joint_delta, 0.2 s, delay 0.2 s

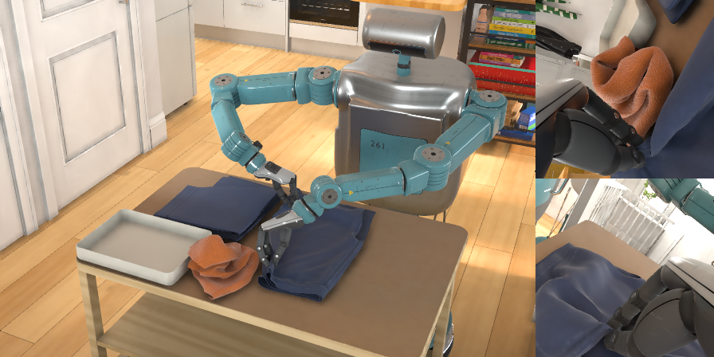R joints 80 76 -81 115 130 -54 -62, 392 -217 856, -14 28 -95, 13 96 26, 0, tips 14 34 124, 21 47 124, 4 46 125. L joints 91 -10 -86 44 68 -36 -21, 672 -153 849, 44 1 -90, -28 95 -13, 0, tips 15 -37 126, 23 -51 126, 5 -50 127. Torso joints 203. Base. Camera 1942 439 1829, -80 -38 -47, -43 91 0

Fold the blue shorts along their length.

R469536497512524514444501t502514496i499492496m501496498 L494480506464512508473500t501480493i497512495m500508496 B500500500
